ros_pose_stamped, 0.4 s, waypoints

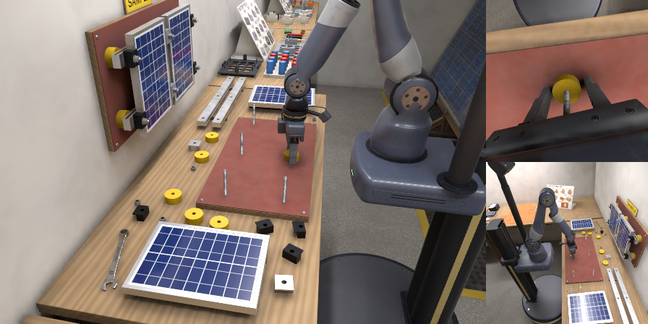R 348 19 32, 0 0 -100, -17 98 0, 58. Base. Camera 300 1013 604, 16 -84 -52, -98 -19 1
pose: {position: {x: 0.3480, y: 0.0193, z: 0.0322}, orientation: {x: -0.087, y: 0.996, z: -0.001, w: 0.001}}
gripper: {position: 0.0577}
base: {forward: 0.0000, left: 0.0000, turn_left: 0.000}

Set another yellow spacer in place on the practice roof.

pose: {position: {x: 0.3521, y: 0.0303, z: 0.0961}, orientation: {x: -0.100, y: 0.995, z: -0.001, w: 0.001}}
base: {forward: 0.0000, left: 0.0001, turn_left: 0.000}
